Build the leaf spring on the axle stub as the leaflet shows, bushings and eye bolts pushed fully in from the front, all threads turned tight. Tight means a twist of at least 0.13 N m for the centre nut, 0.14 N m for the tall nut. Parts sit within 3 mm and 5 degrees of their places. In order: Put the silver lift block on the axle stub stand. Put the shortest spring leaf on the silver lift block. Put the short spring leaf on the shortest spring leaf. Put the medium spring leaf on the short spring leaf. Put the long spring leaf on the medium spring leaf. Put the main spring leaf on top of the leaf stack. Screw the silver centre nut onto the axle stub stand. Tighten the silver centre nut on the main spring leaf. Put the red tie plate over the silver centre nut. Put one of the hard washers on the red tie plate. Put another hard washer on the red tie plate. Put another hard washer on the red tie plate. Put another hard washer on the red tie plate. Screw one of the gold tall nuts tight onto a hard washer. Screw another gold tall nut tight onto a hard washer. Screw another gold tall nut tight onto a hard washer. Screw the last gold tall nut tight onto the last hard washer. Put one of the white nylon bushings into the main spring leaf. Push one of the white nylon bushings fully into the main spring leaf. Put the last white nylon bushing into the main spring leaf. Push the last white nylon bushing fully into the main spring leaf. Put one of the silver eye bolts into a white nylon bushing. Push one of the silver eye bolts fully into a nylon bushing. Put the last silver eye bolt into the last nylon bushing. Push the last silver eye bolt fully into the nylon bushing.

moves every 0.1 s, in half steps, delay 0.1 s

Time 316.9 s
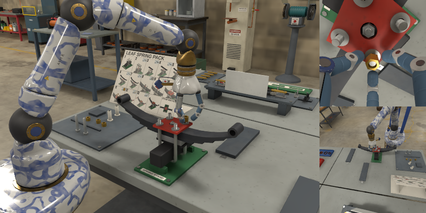C522 R521602477501600500548499588031t500477647i521512646m479512647e446516458

R500500500500390500500
R500500500500388500500
R500500500500388500500
R500500500500390502500t500503500i498499500m502499500
R500500500500390502500t500506500i496498500m504497500
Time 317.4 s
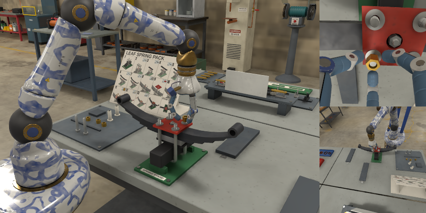C522 R521602477500600500451500587031t500477647i521512646m479512647e448515454

R500500500502396500500
R500500500502434500500t500506500i496498500m504497500
R500498500500476500500t500506500i496498500m505498500
Rt500506500i496498500m505498500
R500500500500500500500t500500499i496498500m505498500
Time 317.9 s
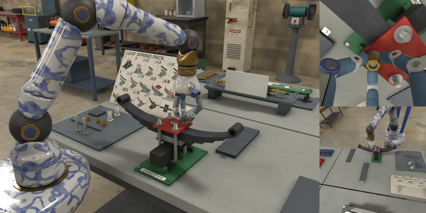C522 R521602477500600500406500535019t500484647i516509646m484509647e449516451

R498500500t500503498i499499499m502499499
Rt500507496i494496497m506496496
R500500500500508500500t500512495i490494494m511493493
R500500500500546500500t500514494i487493493m514492492
R498498500500586500500
